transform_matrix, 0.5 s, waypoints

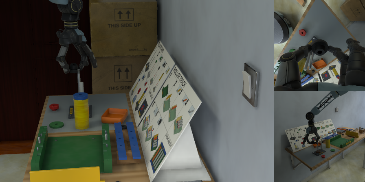R 355 821 181, 0 0 -100, 48 88 0, 51, tips 0 -37 176, 30 95 177, 0 37 178, -30 97 176. Camera 1218 -962 723, -29 90 -32, 95 30 -1
matrix: -0.876 0.483 0.001 0.355 0.483 0.876 -0.003 0.821 -0.002 -0.003 -1.000 0.181; gripper: 0.051; thumb: 0.000 -0.037 0.176; index: 0.030 0.095 0.177; middle: 0.000 0.037 0.178; ring: -0.030 0.097 0.176

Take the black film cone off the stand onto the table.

matrix: -0.654 0.756 0.002 0.282 0.756 0.654 0.001 0.846 0.000 0.002 -1.000 0.082; gripper: 0.036; thumb: 0.000 -0.030 0.174; middle: 0.000 0.026 0.176
